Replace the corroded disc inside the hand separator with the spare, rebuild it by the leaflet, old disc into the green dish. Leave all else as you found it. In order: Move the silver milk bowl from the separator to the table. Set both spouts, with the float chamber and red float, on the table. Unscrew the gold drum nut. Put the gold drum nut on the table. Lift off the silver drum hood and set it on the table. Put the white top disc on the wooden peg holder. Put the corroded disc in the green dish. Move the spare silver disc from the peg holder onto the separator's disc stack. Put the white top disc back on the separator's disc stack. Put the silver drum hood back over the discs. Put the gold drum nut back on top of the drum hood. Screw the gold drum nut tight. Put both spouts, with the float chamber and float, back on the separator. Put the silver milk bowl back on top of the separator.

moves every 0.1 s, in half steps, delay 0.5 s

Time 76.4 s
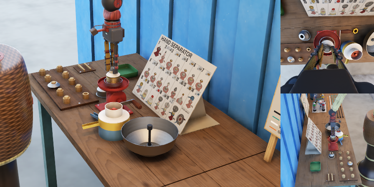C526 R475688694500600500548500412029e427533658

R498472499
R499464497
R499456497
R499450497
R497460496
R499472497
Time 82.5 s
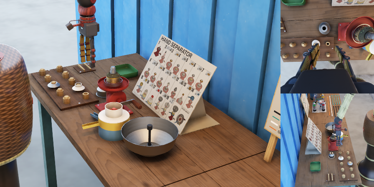C526 R452685716500600501548501412072e413531671

R560508442
R537534460
R520556477
R506562487
R501552494
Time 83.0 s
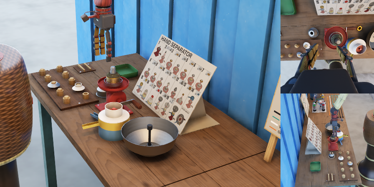C526 R470677699500600501548501412072e420525657

R499536497
R497524496
R497512496
hold
hold
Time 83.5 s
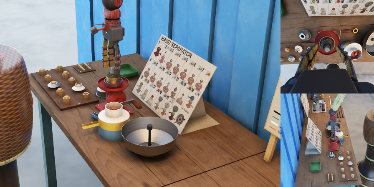C526 R475691694500600500548500412072e428534658

hold
R499496497500500500476
hold
hold
hold
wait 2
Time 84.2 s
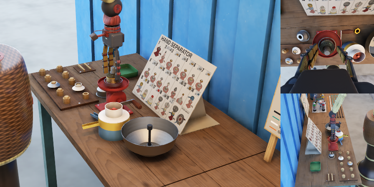C526 R475693694500600500548500412072e429536659

hold
hold
hold
hold
hold
hold
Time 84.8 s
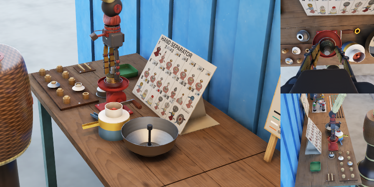C526 R475693694500600500548500412057e429536659

hold
hold
hold
hold
R499500497
hold
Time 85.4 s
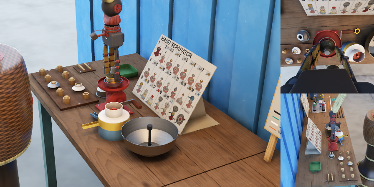C526 R475693694500600500548499412056e429536659

hold
R498494499
R498486499
R499472497
R499460497
R499452497
R499448497
R501456498
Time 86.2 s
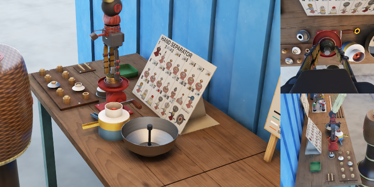C526 R475692694500600499548499412056e428536659

R501470498
R499486497
hold
hold
hold
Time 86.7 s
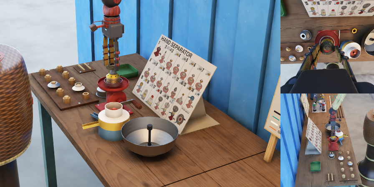C526 R475682694501600500548500412056e424528656

hold
hold
hold
R499494497
hold
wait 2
